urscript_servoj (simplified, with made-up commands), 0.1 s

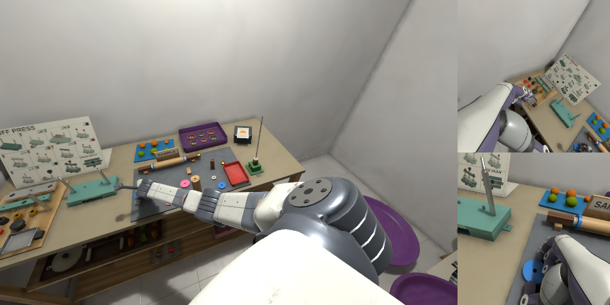R joints 42 2 -31 39 -2 -35 76, 750 -113 7, 27 40 -88, 83 -56 0, 22, tips 17 21 106, 17 72 107, 6 44 67, -10 40 59, -21 40 54. L joints 33 52 4 123 61 -88 90, 540 297 466, 39 -71 -58, -79 -58 18, 96, tips 15 12 123, 21 -106 124, 4 -106 125, -13 -107 122, -28 -104 102. Torso joints 806. Base. Head -49 42. Camera 105 -63 724, 49 -56 -67, -75 -66 0
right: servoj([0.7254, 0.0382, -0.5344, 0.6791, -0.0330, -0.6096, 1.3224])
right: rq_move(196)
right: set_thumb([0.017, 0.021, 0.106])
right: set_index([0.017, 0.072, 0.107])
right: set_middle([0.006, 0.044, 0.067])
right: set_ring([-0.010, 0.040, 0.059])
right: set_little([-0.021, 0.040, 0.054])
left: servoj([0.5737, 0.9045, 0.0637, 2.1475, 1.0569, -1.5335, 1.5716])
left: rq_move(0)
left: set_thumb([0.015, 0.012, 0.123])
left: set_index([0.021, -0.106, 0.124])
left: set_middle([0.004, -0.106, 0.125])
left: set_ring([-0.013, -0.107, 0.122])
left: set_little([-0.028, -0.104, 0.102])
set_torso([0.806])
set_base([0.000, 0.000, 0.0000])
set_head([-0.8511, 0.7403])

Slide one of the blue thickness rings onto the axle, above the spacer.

right: servoj([0.6963, 0.0700, -0.5259, 0.8028, -0.0132, -0.6928, 1.3029])
right: rq_move(235)
right: set_thumb([0.017, 0.026, 0.105])
right: set_index([0.018, 0.067, 0.106])
right: set_middle([0.006, 0.044, 0.065])
right: set_ring([-0.010, 0.041, 0.057])
right: set_little([-0.021, 0.041, 0.052])
left: servoj([0.5738, 0.9046, 0.0638, 2.1485, 1.0569, -1.5340, 1.5723])
set_base([0.000, 0.000, 0.0003])
